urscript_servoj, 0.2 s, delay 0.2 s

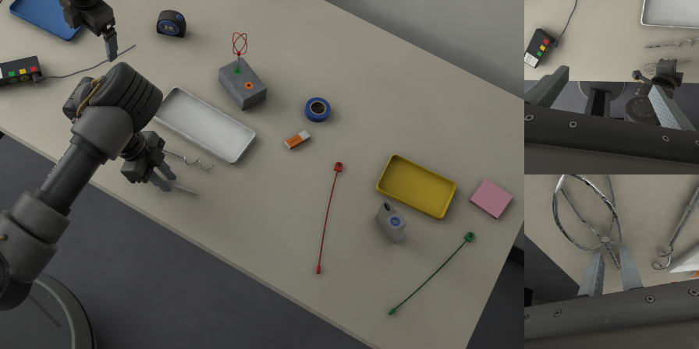R joints 111 -4 -140 108 -71 1 79, 510 -215 869, 23 -52 -82, 91 41 0, 22. L joints 145 -9 -141 82 -33 61 -172, 537 22 1148, 0 0 -100, 0 -100 0, 110. Torso joints 686. Camera -27 -823 2407, 40 27 -88, 67 -74 8
servoj([1.9439, -0.0757, -2.4350, 1.8891, -1.2331, 0.0167, 1.3857]) # right
rq_move(204) # right
servoj([2.5290, -0.1572, -2.4569, 1.4247, -0.5805, 1.0674, -3.0084]) # left
rq_move(0) # left
set_torso([0.686])

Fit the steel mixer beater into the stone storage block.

servoj([1.9361, -0.0746, -2.4389, 1.8823, -1.2310, 0.0110, 1.3815]) # right
rq_move(255) # right
servoj([2.5285, -0.1578, -2.4573, 1.4237, -0.5805, 1.0682, -3.0086]) # left
